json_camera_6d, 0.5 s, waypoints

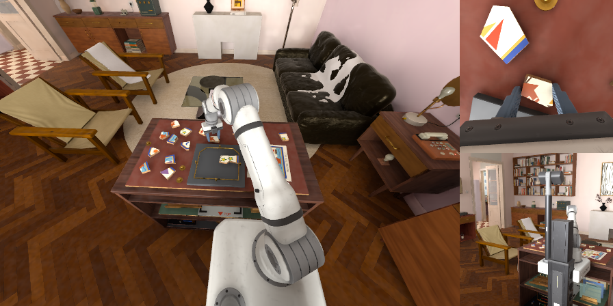R -100 -92 940, -1 62 78, 92 -30 25, 52. Base. Head 3 52. Camera 1530, 0 -62 -78
{"arm": {"position": [-0.100, -0.092, 0.940], "rotation": [-0.386, -0.723, 0.573, 0.923, -0.298, 0.246], "gripper": 0.052}, "base": [0.000, 0.000, 0.000], "head": [0.052, 0.900]}

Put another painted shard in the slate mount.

{"arm": {"position": [-0.100, -0.097, 0.935], "rotation": [-0.386, -0.723, 0.572, 0.922, -0.298, 0.246], "gripper": 0.048}, "base": [0.000, 0.000, 0.000], "head": [0.052, 0.899]}
